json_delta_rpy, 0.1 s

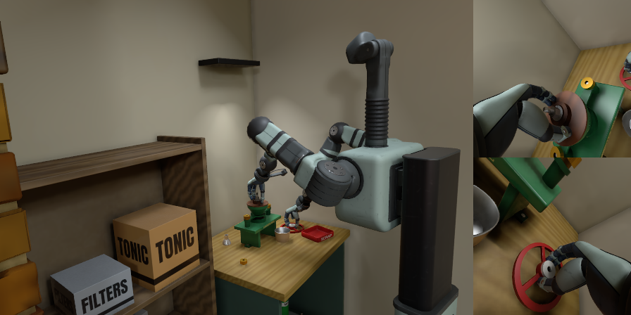R 563 -193 15, 0 0 -100, 100 3 0, 27, tips 12 19 105, 20 60 105, 5 58 105, -9 36 47. L 587 1 187, 1 2 -100, -99 12 0, 52, tips 12 -7 104, 20 -71 105, 6 -72 105, -8 -34 55. Base. Camera -462 957 639, 76 -62 -18, -64 -77 -5

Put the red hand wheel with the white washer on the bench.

{"right": {"position": {"x": -0.1, "y": -0.6, "z": 1.6}, "grip": 0.35, "index": {"index_x": 0.2, "index_y": 1.3, "index_z": 0.1}, "middle": {"middle_x": -0.1, "middle_y": 1.3, "middle_z": 0.2}}}
